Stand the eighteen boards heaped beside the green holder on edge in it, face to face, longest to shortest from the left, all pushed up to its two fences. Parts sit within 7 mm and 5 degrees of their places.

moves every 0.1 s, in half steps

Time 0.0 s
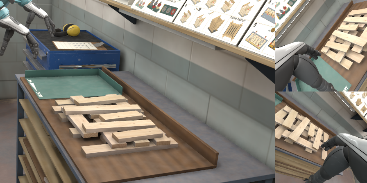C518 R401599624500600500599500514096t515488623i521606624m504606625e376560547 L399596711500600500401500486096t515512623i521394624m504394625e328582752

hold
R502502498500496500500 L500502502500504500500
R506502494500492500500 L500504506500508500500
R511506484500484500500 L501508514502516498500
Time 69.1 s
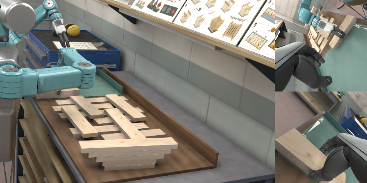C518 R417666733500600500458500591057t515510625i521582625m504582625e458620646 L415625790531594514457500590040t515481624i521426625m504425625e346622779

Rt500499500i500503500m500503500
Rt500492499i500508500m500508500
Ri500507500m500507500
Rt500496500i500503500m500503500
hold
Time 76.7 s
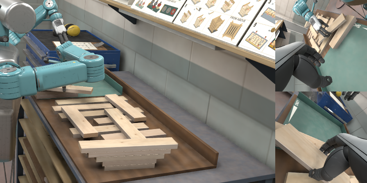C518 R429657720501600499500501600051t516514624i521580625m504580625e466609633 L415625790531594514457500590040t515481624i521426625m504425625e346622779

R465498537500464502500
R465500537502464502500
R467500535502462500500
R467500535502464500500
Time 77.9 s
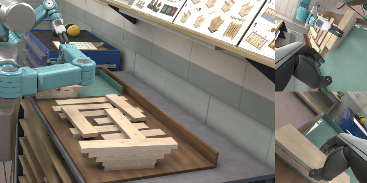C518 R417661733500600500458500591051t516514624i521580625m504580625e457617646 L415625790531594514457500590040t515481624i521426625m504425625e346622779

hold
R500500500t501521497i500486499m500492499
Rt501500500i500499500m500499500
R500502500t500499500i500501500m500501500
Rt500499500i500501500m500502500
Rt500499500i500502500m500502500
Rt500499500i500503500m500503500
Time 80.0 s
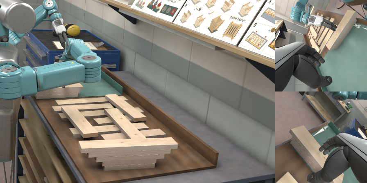C518 R423654720500600500438500579069t515505624i521589626m504589625e465611636 L415625790531594514457500591040t515481624i521426625m504425625e346622779

R535502425498460500500e532522449
R533502425498460500500e528524451
R533504423498460502500e524524453
R535504423498460500500e520522455
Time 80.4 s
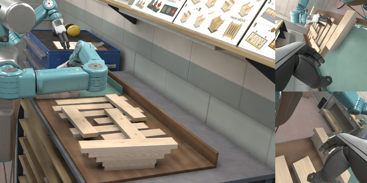C518 R430654704500600501418500558069t515505624i521589626m504589625e471616625 L415625790531594514457500591040t515481624i521426625m504425625e346622779

R535502425498460500500e518518457
R535504425498460500500e516516459
R535504423498458500500e513514460
R535504423498458500500e511510460
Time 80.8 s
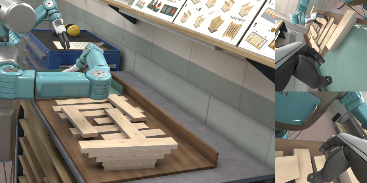C518 R437654688500600501405500531069t515505624i521589626m504589625e474619616 L415625790531594514457500591040t515481624i521426625m504425625e346622779

R535504423498460500500
R535504425498460500500
R535502425498460500500
R535502425498460500500
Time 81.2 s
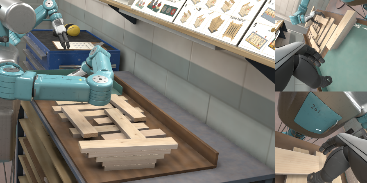C518 R445655672500600501400500502069t515505624i521589626m504589625e476621607 L415625790531594514457500591040t515481624i521426625m504425625e346622779

R533504423498460500500e503500462
R535504423498460500500e503498460
R535502425498460500500e503490460
R533504429498460500500e503478460
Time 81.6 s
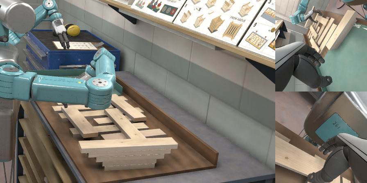C518 R452655656499600501404500473069t515505624i521589626m504589625e477621598 L415625790531594514457500590040t515481624i521426625m504425625e346622779

R528502439498466498500e501470464
R518500457498478498500e499476474
R511500476498488500500e499486486
R504502490
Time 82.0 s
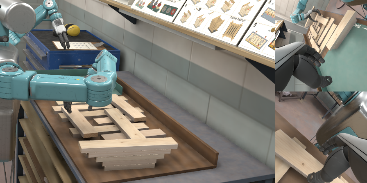C518 R456656647500600501410500457069t515505624i521589626m504589625e477616592 L415625790531594514457500590040t515481624i521426625m504425625e346622779

hold
hold
hold
R496528508e500496506
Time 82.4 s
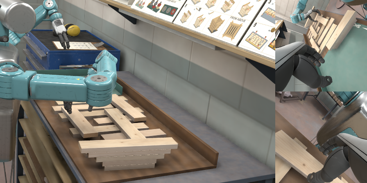C518 R456656646500600500410500456069t515505624i521589626m504589625e477616592 L415625790531594514457500590040t515481624i521426625m504425625e346622779

R491556514e500504510
R494554512e502514510
R496538506e502516504
R500520502
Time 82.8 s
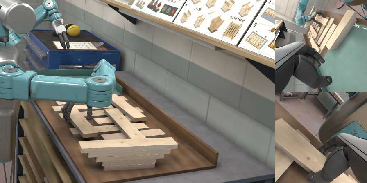C518 R455666648500600500410500456069t515505624i521589626m504589625e477618593 L415625790531594514457500591040t515481624i521426625m504425625e346622779

hold
hold
hold
R500500500
Rt500506500i500496500m500495500
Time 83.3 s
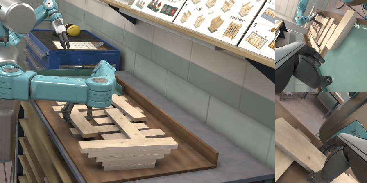C518 R455667648500600500410500456068t515505624i521588626m504589625e477618593 L415625790531594514457500591040t515481624i521426625m504425625e346622779

R500502500
Rt500506500i500496500m500495500
Rt500505500i500496500m500495500
Rt500505500i500496500m500495500
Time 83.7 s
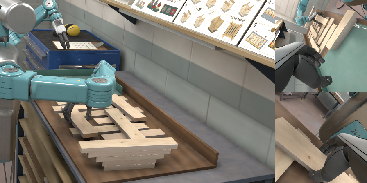C518 R455667649500600500410500456056t515511624i521583626m504582626e477619593 L415625790531594514457500590040t515481624i521426625m504425625e346622779

Rt500499500i500495500m500495500
Ri500495500m500500499
Rt500508500m500497499
Rt502525497i500489499m500494499
Rt503539491i499480496m501488498
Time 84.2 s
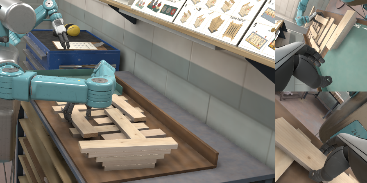C518 R455667649500600500410500456053t515513624i521580626m504581625e477619593 L415625790531594514457500590040t515481624i521426625m504425625e346622779

Rt503540489i499476495m501486497
R500496500t503540488i499474494m501484496
R496480506500502500500m500484496
R491454516500508500500
R485446531500518500500
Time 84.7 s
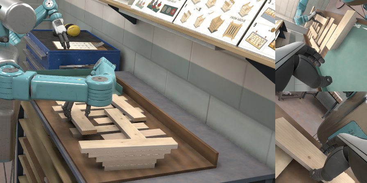C518 R454662650500600500409500458051t515514624i521580626m504581625e477617594 L415625790531594514457500590040t515481624i521426625m504425625e346622779

R478458551500528500500
R472476565500534500500e497482536
R469486571500538500500e497486538
R467492571500540500500e495488538
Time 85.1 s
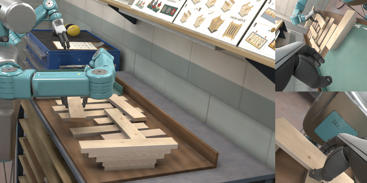C518 R449656663500600500402500481051t515514624i521580626m504581625e477613602 L415625790531594514457500590040t515481624i521426625m504425625e346622779

R467494573502540500500e495492536
R467492573502540500500e493490538
R467492573502540500500e493492538
R467492573502540500500e491486540
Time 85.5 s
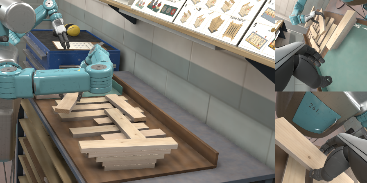C518 R442654678500600500401500510051t515514624i521580626m504581625e475611610 L415625790531594514457500590040t515481624i521426625m504425625e346622779

R467494573502540500500
R469494573502540500500
R467494573502540500500
R467494573500540500500e482478541
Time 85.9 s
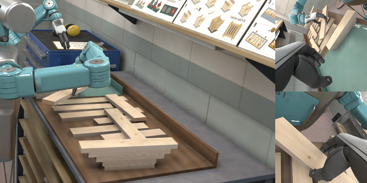C518 R435653694500600500408500538051t515514624i521580626m504581625e473608618 L415625790531594514457500590040t515481624i521426625m504425625e346622779

R467492575500540500500e478472543
R467492575502540500500e476472543
R467492573502540498500e474472541
R469494573502540498500e470472545
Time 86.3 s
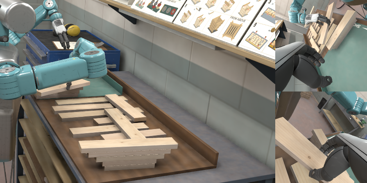C518 R428652709500600499423501563051t515514624i521580626m504581625e468602628 L415625790531594515457500590040t515481624i521426625m504425625e346622779

R469492573502540500500e466474547
R467492573502540500500e464484549
R467492573502540498500e462494551
R472504567502536498500e466510549
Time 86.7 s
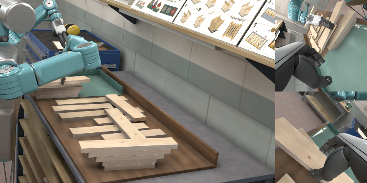C518 R421650725500600499444501583051t515514624i521580626m504581625e460599639 L415625790531594515457500590040t515481624i521426625m504425625e346622779

R478524553502528500500e477528539
R487534536502520500500e487536528
R493530518e495530514
R498520506e500520506
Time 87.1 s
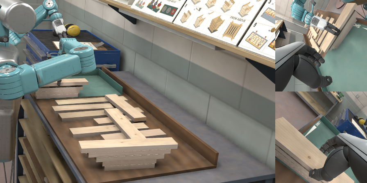C518 R417656733500600499458501591051t515514624i521580626m504581625e456605646 L415625790531594514457500590040t515481624i521426625m504425625e346622779

hold
R500502500
hold
hold
R500500498t500521496i500487498m500492498
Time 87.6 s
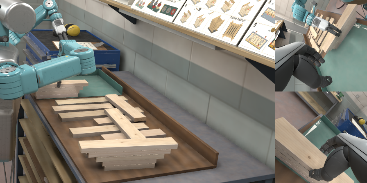C518 R417657733500600500457500590051t515514624i521580626m504581625e456606646 L415625790531594514457500590040t515481624i521426625m504425625e346622779

Rt499500500i500499500m500499500
R500502500t500499500i500501500m500501500
Rt500499500i500502500m500502500
Rt501499500i500502500m500502500
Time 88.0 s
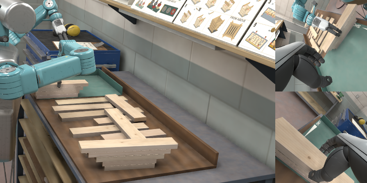C518 R417657733500600500457500590057t515511624i521583626m504583625e456606646 L415625790531594514457500590040t515481624i521426625m504425625e346622779

Rt500499500i500503500m500503500
R500500500t500492500i500508500m500508500
Ri500507500
Rt500495500i500503500m500503500
Rt500499500
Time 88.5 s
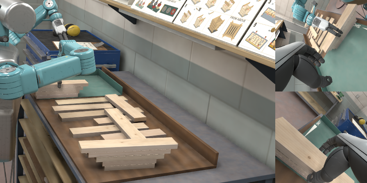C518 R417657733500600500457500590070t515504624i521589626m504589625e456606646 L415625790531594514457500590040t515481624i521426625m504425625e346622779

Rt500501500
hold
R500494500t500501500
R500484500
R508472498500504500500
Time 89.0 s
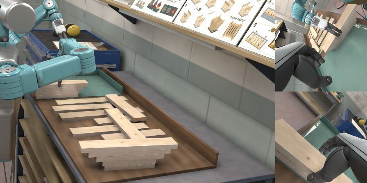C518 R417655733500600500458500591069t515505624i521589626m504589625e456606646 L415625790531594514457500590040t515481624i521426625m504425625e346622779

R518462493500510500500
R534466487500520500500
R553484482500530500500
R567500476500534500500
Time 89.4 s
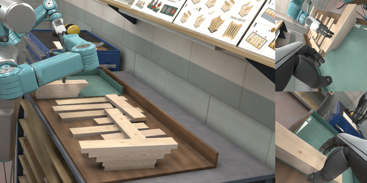C518 R426650730500600500474500596069t515505624i521589626m504589625e459601641 L415625790531594514457500591040t515481624i521426625m504425625e346622779

R571504475500536500500e530498459
R571504475500538500500e528500459
R571504475500540500500
R573504475500540500500
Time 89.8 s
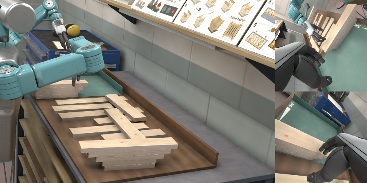C518 R442651724500600500502500600069t515505624i521589626m504589625e465599632 L415625790531594514457500591040t515481624i521426625m504425625e346622779

R573506475500538500500
R571506475500538500500
R571506475498538500500
R571504475498538498500
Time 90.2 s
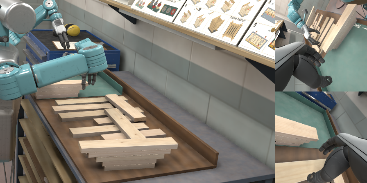C518 R457652719499600500530500595069t515505624i521589626m504589625e468598625 L415625790531594514457500591040t515481624i521426625m504425625e346622779

R571504475500538498500
R573504475500538500500e505486476
R573504475500538500500e503488484
R571504475500540500500
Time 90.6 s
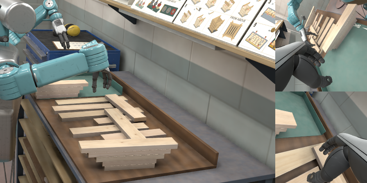C518 R472653713500600500555500583069t515505624i521589626m504589625e469596621 L415625790531594514457500590040t515481624i521426625m504425625e346622779

R569504475500540498500
R571506475500538498500
R573504475500538500500
R571506475500538500500
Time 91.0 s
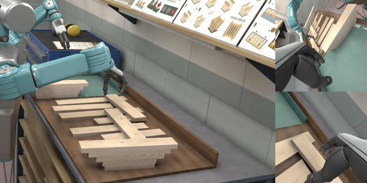C518 R488654708499600501577500564069t515505624i521589626m504589625e470597619 L415625790531594514457500590040t515481624i521426625m504425625e346622779

R567506476500536500500
R555508480500530500500
R539508485498520498500
R520506493498512498500
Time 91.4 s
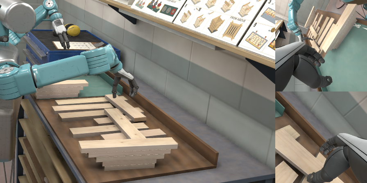C518 R498655704500600500588500548069t515505624i521589626m504589625e470598619 L415625790531594514457500590040t515481624i521426625m504425625e346622779

R508502498
hold
hold
hold
R504530492e504508494
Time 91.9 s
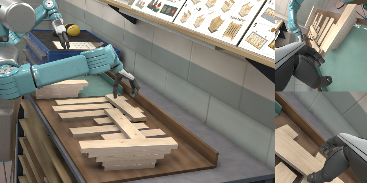C518 R499656704500600500588500547069t515505624i521589626m504589625e470598619 L415625790531594514457500590040t515481624i521426625m504425625e346622779

R509556484e508518490
R509556486
R504540492
R502520498
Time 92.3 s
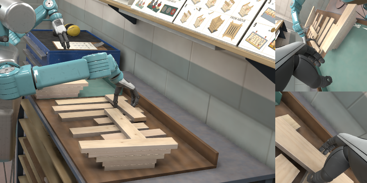C518 R500666701500600500588500547069t515505624i521589626m504589625e472602618 L415625790531594514457500590040t515481624i521426625m504425625e346622779

hold
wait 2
R500502500t500505500i500497500m501495500
hold
Rt500505500i500497500m500495500
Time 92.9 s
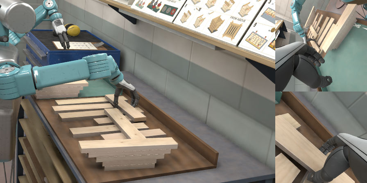C518 R500667701500600500588500547063t515508624i521587626m504585625e472603618 L415625790531594514457500590040t515481624i521426625m504425625e346622779

Rt500504500i500496500m500495500
Rt500504500m500495500
Rt500504500i500496500m500495500
Rt500499500i500496500m500500499
Ri500496500
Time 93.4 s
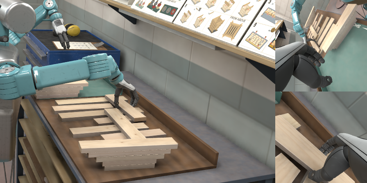C518 R500667701500600500588500547056t515510624i521581626m504582625e472603618 L415625790531594514457500590040t515481624i521426625m504425625e346622779

Rt500501500i500500499m500499500
Rt501516499i500492499m500494500
R500498500t502531494i500483497m500489498
R500492500t503541489i499475495m500486497
R500478500
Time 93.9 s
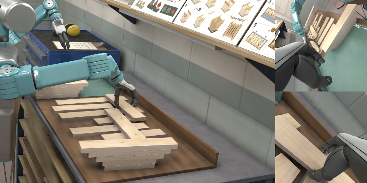C518 R500666701500600500588500547052t515513624i521580625m504581625e472603618 L415625790531594514457500590040t515481624i521426625m504425625e346622779

R498462500t503539489i499473494m500484496
R494438502500496500500i500473494
R486422505500492500500e490458496
R470432511500484500500
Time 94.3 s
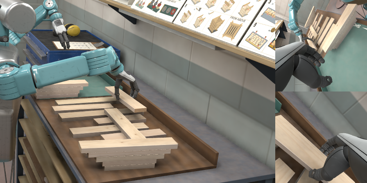C518 R499655702500600500587500549051t516513625i521580625m503580625e471597617 L415625790531594514457500591040t515481624i521426625m504425625e346622779

R449458520500474500500
R437480524500466500500
R429490527500462502500
R427494527500462502500
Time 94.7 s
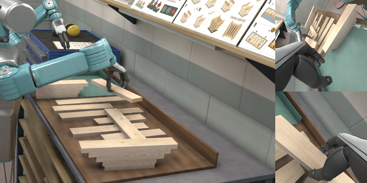C518 R486649706500600500573500568051t516513625i521580625m503580625e470594616 L415625790531594514457500591040t515481624i521426625m504425625e346622780

R425496529500462500500
R425496529500462500500e494494510
R427494527500460502500
R427494527500460502500
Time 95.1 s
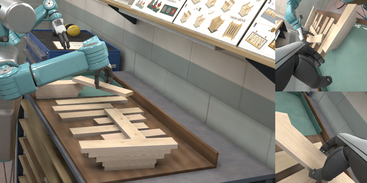C518 R471647713500600500551500586051t516513625i521580625m503580625e469594619 L415625790531594514457500590040t515481624i521426625m504425625e346622779

R427496527500462500500
R427496527500462500500
R425494529500462500500
R427494527500462502500t502540488m501484496
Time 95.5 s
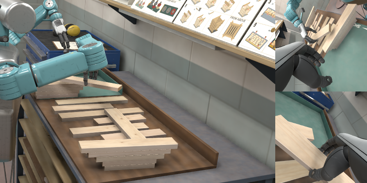C518 R455647719501600500525500597051t516513625i521580625m503580625e467595625 L415625790531594514457500590040t515481624i521426625m504425625e346622779

R427496527500462502500
R427496529502460500500e485508535
R427494529502460500500e481506539
R427494527500462500500
